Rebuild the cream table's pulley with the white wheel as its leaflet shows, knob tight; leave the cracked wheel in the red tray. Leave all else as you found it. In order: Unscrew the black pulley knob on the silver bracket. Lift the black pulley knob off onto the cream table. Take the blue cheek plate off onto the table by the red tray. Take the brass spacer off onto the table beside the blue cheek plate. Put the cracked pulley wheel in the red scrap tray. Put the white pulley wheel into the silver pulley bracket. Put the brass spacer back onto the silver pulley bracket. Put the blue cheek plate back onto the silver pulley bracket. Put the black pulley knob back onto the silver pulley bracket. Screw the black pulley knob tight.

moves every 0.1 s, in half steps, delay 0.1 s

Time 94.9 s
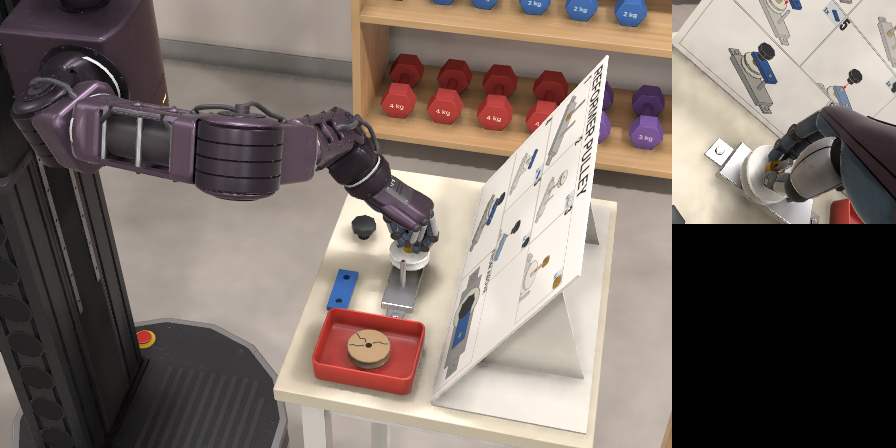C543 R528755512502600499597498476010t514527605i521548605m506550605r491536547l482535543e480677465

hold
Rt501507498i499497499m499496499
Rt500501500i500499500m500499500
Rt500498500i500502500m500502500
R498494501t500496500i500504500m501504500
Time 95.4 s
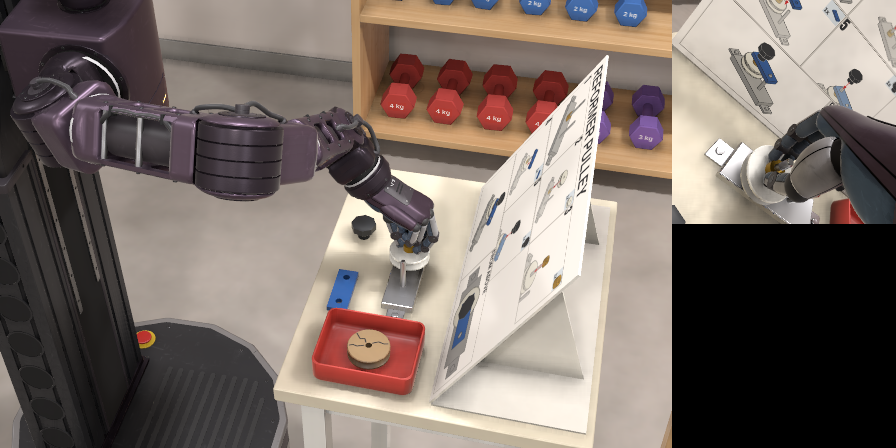C543 R528755512502600499597498476011t514526605i521549606m505551606r491536547l482535543e480677465

R498468501t500491499i500511499m500509499r500500501l500500501
R493440499t499486499i500516499m500514499r500499503l500499503e478456494
R467436488t499490500i499512500m499511500l501497503e462452477
R436450473t499495500r500498505l500499503e447464458
R415480460m500501500r500500503l500500502e440486443
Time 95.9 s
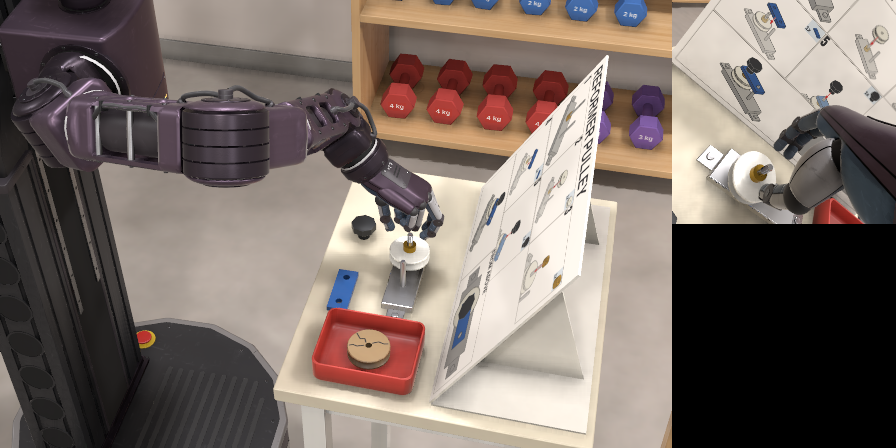C543 R526746511502600499597498476038t513514604i521564605m506565605r491535549l482534545e475670463

R409508456r500500503l501500501e444508441
R421544464501498502500l501500501e461532451
R441570475r500500502l500500501e485550465
R466572486l500500501
R487554495l501499502
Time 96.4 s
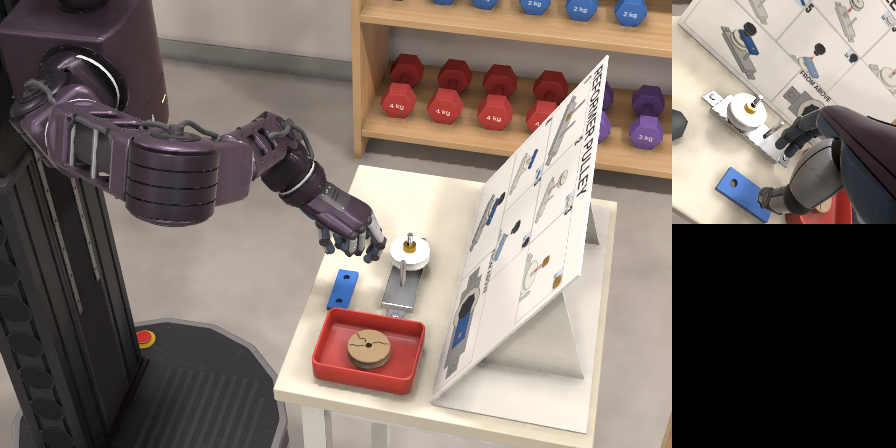C543 R505752501502600500597498477041t513512604i520566605m506566605r491534554l482533548e465677450

R496530500r500500501l501500501
Rl500500501
R499500503r500499501l500500501
hold
hold
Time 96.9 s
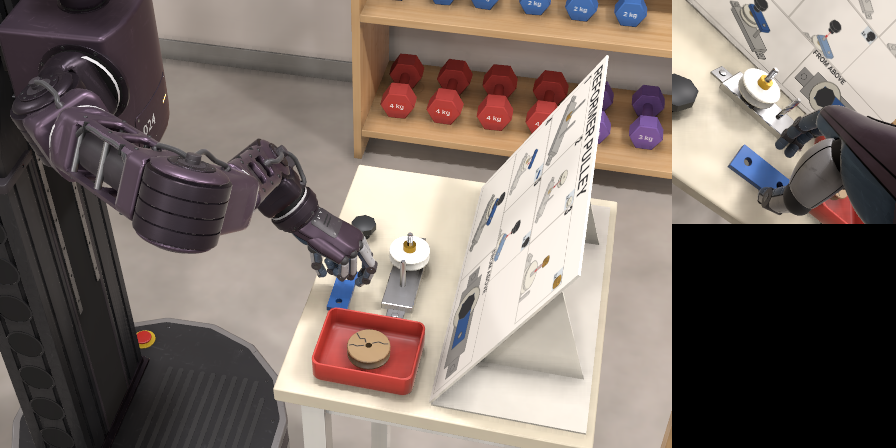C543 R505758501502600500597498477041t513512604i520566605m506566605r491534556l482533550e466680450

hold
R501518502t500502500i500499500m500499500
R501536502500498500500t500501500
R500536500
R500522500
Rm500501500
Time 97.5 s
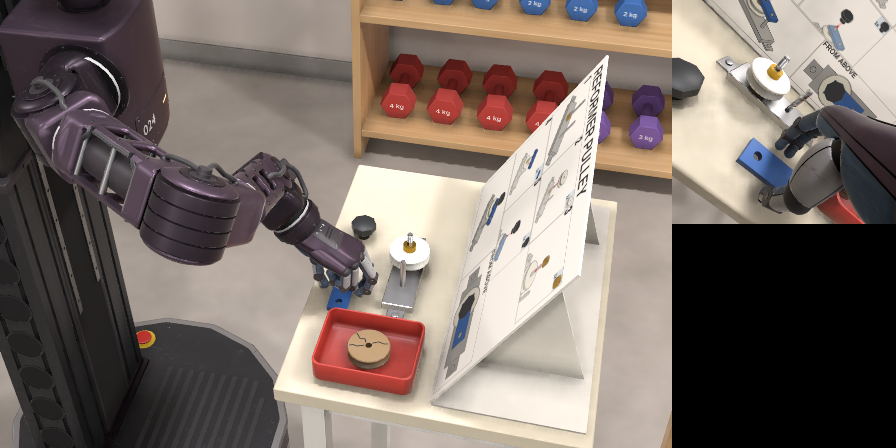C543 R505764501502600500597498477039t513513604i520565605m506565605r491534556l482533550e467684450

R499502503
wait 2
Rt500504500i500495500m500495500
hold
Rt500504500i500495500m500495500
Rt500504500i500495500m500495500
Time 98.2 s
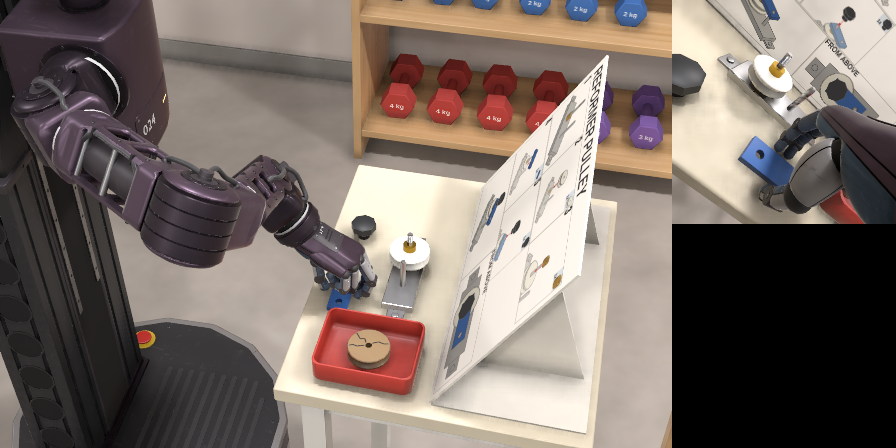C543 R505764501502600500597498477033t512516604i520561605m506562605r491534556l482533550e468685450

Ri500495500m500495500
Rt500504500i500495500m500495500
Rt500499500i500494500m500495500
Rt500503500i500498500m500499500
Rt501509499i499497499m499498499r500500498l500500499
